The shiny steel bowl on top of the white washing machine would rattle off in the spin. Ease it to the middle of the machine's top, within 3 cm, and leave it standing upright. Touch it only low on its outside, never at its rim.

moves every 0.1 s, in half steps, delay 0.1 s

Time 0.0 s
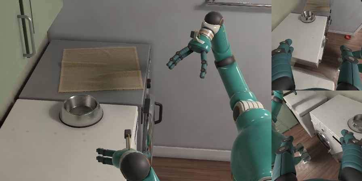C534 R551707601452560436425509565126t500425646i512574647m488574647e604736668 L495717489486555583599508512126t500575645i512426647m488426647e544742415

hold
R489508512502504506500
R470520531504510513500
R449534552506518519500
R433546566506522525500
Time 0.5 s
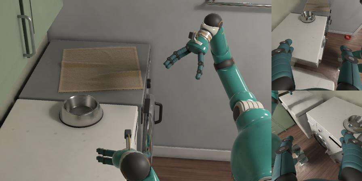C534 R545711607443557442429501570126t500425646i512574647m488574647e603743669 L495717489486555583599508512126t500575645i512426647m488426647e544742415

R425552574507526527500
R421552576507526523500
R421550574506526519500
R418550573506526517500
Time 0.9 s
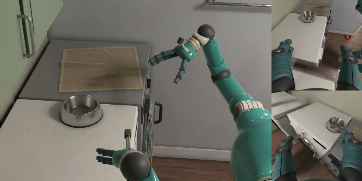C534 R528722623424548456444486582126t500425646i512574647m488574647e603759669 L495717489486555583599508512126t500575645i512426647m488426647e544742415

R418550573504526513500
R416552573503526510500
R416552571502526508500
R413550570504524505500
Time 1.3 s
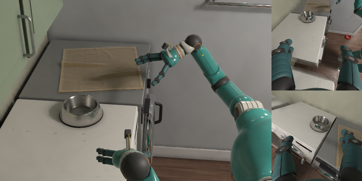C534 R510734639414543473462480590126t500425646i512574647m488574647e604768668 L495717489486555583599508512126t500575645i512426647m488426647e544742415

R410548567504524501500
R410548565503524497500
R409548563502524493500
R406548560503524489500
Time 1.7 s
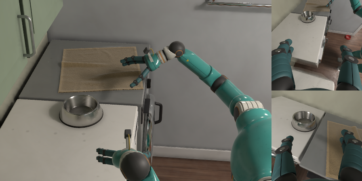C534 R491745654412546489477478595126t500425646i512574647m488574647e600764668 L495717489486555583599508512126t500575645i512426647m488426647e544742415

R406544555504522486500
R413540551503520484500e438452489
R419536547505520484500e422476479
R421532542507520481500e405492467
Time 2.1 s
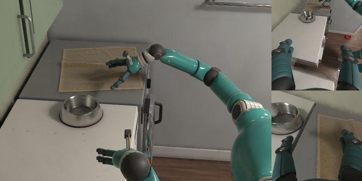C534 R473755666417556504489476597126t500425646i512574647m488574647e587755665 L495717489486555582599508512126t500575645i512426647m488426647e544742415

R426528537507518481500
R436522529505514482500
R450516522503510484500
R470508512503506491500
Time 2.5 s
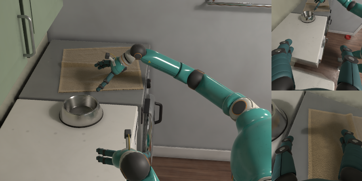C534 R459761673427567514495474596126t500425646i512574647m488574647e569754657 L495717489486555582599508512126t500575645i512426647m488426647e544742415

R485502505503504495500
hold
hold
hold
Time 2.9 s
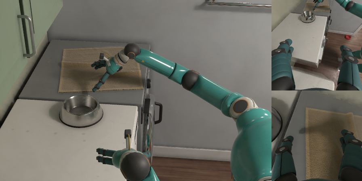C534 R458761674429568516496473596126t500425646i512574647m488574647e566753655 L495717489486555583599508512126t500575645i512426647m488426647e544742415

hold
R500500500
R499502496
R493508485
R486514471
R482518457500502500500
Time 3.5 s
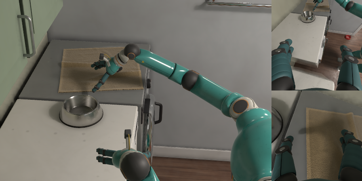C534 R457762672429568516496473596126t500425646i512574647m488574647e565754654 L495717489486555583599508512126t500575645i512426647m488426647e544742415

R480514452
R483510455
R488504462
R491502467
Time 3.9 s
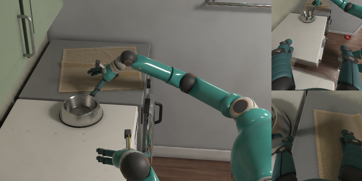C534 R453765662429568517497473596126t500425646i512574647m488574647e562756652 L495717489486555583599508512126t500575645i512426647m488426647e544742415

R490500468500496500500
R485500461500494500500
R483500455500492500500t500497499
R482500449500490500500t500496499
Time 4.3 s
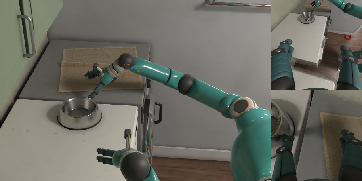C534 R450765655428568515494473596126t500427646i512574647m488574647e559756649 L495717489486555583599508512126t500575645i512426647m488426647e544742415

R482500449500490500500
R482500451500492500500t500496498
R485500459500494500500
R490500468500496500500t500497498
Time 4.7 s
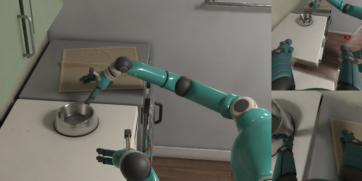C534 R446765644428568510488473596126t500426646i512574647m488574647e555756646 L495717489486555583599508512126t500575645i512426647m488426647e544742415

R493500477500496500500
R496500489
Rt500497499
hold
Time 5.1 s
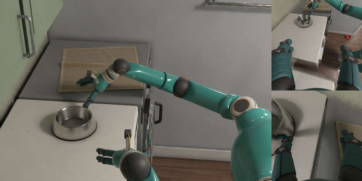C534 R445765640427568509486473595126t500424645i512574647m488574647e554756645 L495717489486555583599508512126t500575645i512426647m488426647e544742415

hold
hold
R494500487498498501500t500499500
R488502470498494501500
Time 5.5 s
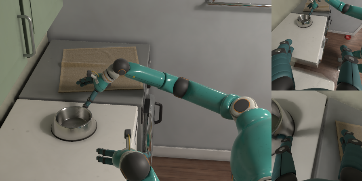C534 R445765640427568508485473595126t500424645i512574647m488574647e554756644 L495717489486555583599508512126t500575645i512426647m488426647e544742415

R484502457500492500500t500500499
R482502451500492500500e479508475
R483502453501492502500
R487502458501494502500
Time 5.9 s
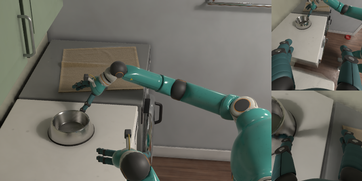C534 R441766630427568503480474594126t500426645i512574647m488574647e550757640 L495717489486555583599508512126t500575645i512426647m488426647e544742415

R490500468500496500500t500497499
R492500475500496500500
R494500487
Rt500497500
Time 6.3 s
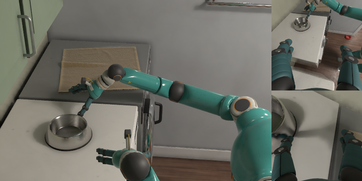C534 R439766625426568501477473594126t500425645i512574647m488574647e548757638 L495717489486555583599508512126t500575645i512426647m488426647e544742415

hold
Rt500498500
hold
R499500498t500500499
R496500487502498499500
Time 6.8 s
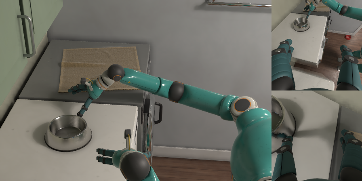C534 R439766625426568501477473594126t500423645i512574647m488574647e548757637 L495717489486555583599508512126t500575645i512426647m488426647e544742415

R490500470502496499500
R484502457500494500500
R482502449500492500500
R482502451500492500500
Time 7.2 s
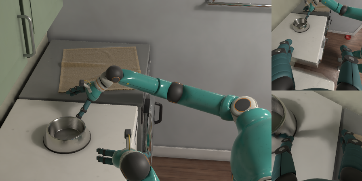C534 R437766619427568499474473593126t500426646i512574647m488574647e545757633 L495717489486555583599508512126t500575645i512426647m488426647e544742415

R486502456500494500500
R489500466500496500500
R490500476500496500500t500497499
R498498494
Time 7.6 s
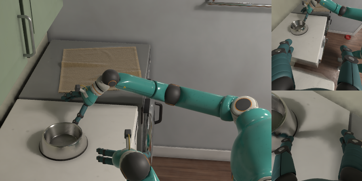C534 R434766610427568496470473591126t500425645i512574647m488574647e542756629 L495717489486555583599508512126t500575645i512426647m488426647e544742415

R510494511
R527480525t500499500
R542466533t500501501
R553452529
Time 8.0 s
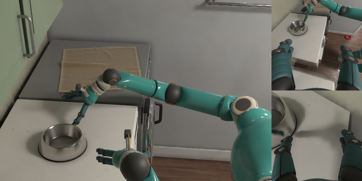C534 R438763613427568495469473591126t500423645i512574647m488574647e545755634 L495717489486555583599508512126t500575645i512426647m488426647e544742415

R557442520
R554442510t500501500e519484525
R547446504
R534462500
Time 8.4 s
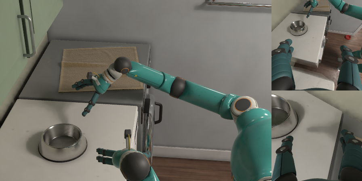C534 R449751616427568495469473591126t500425646i512574647m488574647e550752641 L495717489486555583599508512126t500575645i512426647m488426647e544742415

R523474499
R512488498
R503494501
hold
